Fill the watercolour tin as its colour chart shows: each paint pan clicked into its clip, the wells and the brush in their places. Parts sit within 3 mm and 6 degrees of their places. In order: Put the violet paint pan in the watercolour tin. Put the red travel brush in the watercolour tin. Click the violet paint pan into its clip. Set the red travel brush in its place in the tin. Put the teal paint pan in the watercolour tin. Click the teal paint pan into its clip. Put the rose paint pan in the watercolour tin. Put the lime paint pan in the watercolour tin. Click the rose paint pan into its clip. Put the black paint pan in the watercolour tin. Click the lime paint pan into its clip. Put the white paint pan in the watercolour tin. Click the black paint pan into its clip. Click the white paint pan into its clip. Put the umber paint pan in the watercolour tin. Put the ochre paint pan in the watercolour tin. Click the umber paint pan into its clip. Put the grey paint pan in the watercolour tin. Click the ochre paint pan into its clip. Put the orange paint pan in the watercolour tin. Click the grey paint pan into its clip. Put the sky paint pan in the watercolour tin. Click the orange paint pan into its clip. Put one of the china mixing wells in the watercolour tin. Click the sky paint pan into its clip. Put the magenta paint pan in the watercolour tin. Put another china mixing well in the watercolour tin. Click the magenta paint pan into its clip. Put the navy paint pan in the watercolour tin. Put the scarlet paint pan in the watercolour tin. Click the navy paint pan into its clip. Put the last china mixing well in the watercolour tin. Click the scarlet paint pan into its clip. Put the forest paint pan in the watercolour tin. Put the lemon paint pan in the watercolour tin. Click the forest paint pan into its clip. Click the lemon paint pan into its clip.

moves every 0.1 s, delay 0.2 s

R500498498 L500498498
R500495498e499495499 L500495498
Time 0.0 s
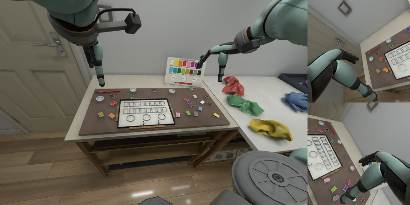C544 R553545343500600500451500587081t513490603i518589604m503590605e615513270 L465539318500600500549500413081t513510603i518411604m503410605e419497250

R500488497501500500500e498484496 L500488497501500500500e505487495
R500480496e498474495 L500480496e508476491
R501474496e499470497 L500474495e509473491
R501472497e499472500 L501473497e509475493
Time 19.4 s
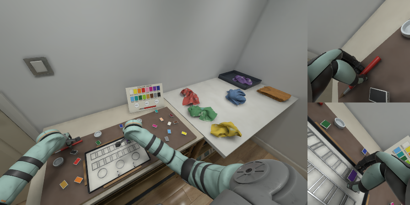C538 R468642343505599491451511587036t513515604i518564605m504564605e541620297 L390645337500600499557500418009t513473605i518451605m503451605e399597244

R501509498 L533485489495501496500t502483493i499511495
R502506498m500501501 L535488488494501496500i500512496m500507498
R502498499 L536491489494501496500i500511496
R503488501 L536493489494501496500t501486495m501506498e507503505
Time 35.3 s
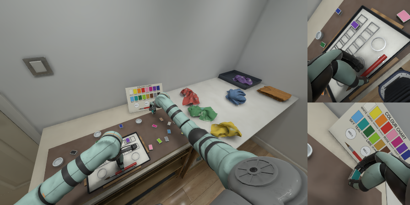C538 R498639398498600501460499592026t513521604i518559605m503559605e552603318 L463637306523589462544455422022t512478605i518444606m503443606e412600253

R470493458500498502500t501510498i499493499 L473489490506503503500
R470495458500498502500t501508498i499494499m501497499 L472490489505503503500
R470495457500498502500t500508498i500495499 L472490489505504503500
R469496457500498502500t500507499 L472491489506504503500e482502479
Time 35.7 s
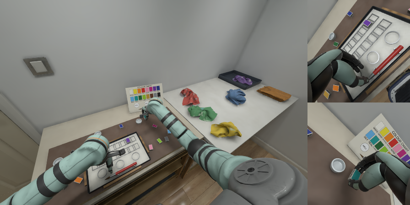C538 R487637382496600502459497591027t513520604i517559605m503560605e550612310 L453633303518593468542463417022t512478605i518444606m503444606e402599246

R469497458499498502500t500509498i500494499m500497499 L472492489506504503500e483502477
R470497458499498502500t501511498i500493499m500496499 L472493489505504503500e483499477
R470498458500499502500t501512497 L472493490505504503500e484498476
R470499459500499502500i500492498m500495499e485508484 L472493489506503503500
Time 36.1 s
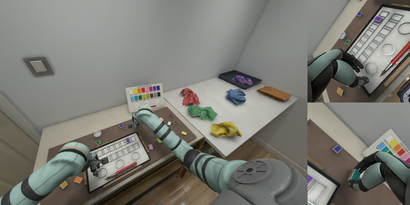C538 R473636364493600501456496590027t513520604i518559605m504560605e544618302 L440630299512596475538473412022t512478605i518444606m503444606e394599236

R471499459500498502500t501511498i500493498m500496499e490503493 L472493489506503503500
R471500459500498502500t501510498e493500499 L472494489506504503500
R470500459500498502500t501509498i499494499e493496505 L472494490506504503500
R471501459500498502500e491496505 L472494490506503503500
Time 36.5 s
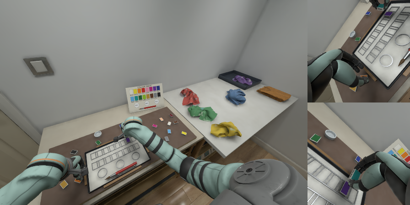C538 R460636346490599502455494589027t513520604i518559605m504559605e540620298 L427628295507599484534483407022t512478605i518444606m503444606e387598223

R471502459499498502500e488495505 L472494490506503503500
R471504459499498502500m500497499e486492509 L472495489506504502500
R472506460500498502500t500508498e484490510 L473496490506504502500
R477508466500499502500i500495498e484494502 L476497491505503502500
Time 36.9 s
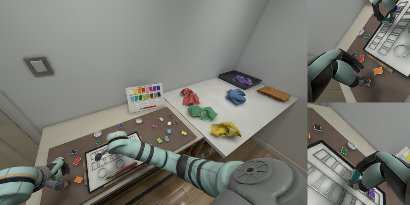C538 R446638327487599502452492588027t513520604i517559605m504559605e535617300 L414626291502600493529493405022t512478605i518444606m503444606e382595209

R484510476499499502500t500508499i500495499 L480498492505502502500
R491508485t501509499i500495499 L487499495
R497503494t501512498i500493499m500496499 L496499498501501501500
hold
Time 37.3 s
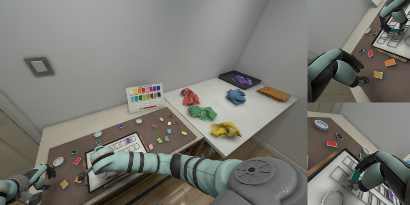C538 R438642316485599501452491587027t513520605i518559605m504559605e529617299 L405626288500600500525500403022t512478605i518444606m503444606e380592199

Rt501510498i500494499m500497499 L501499500
Rt500507498i500495499
R501498499t500505499i500496499m500498500
Rt500504499i500497499
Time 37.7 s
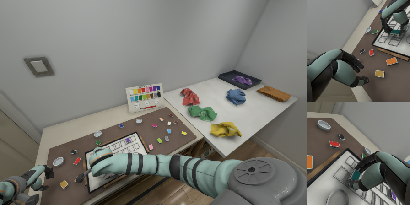C538 R437643316485599501451492587027t513519604i518559605m504559605e529617299 L404626288499600500525500403022t512478605i518444606m503444606e380591198

Rt500505499 L502498499
R502499501t500506499i500496499 L503498500
R503499501t501508499m500497499
Rt501509498i500495499
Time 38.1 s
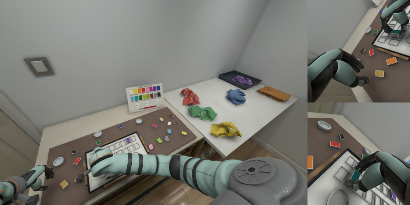C538 R437643316485599501451492587028t513519604i518559605m504560606e529617299 L405626288499600500525500403022t512478605i518444606m503444606e380592198

hold
hold
R501504499
R502508499501501500500
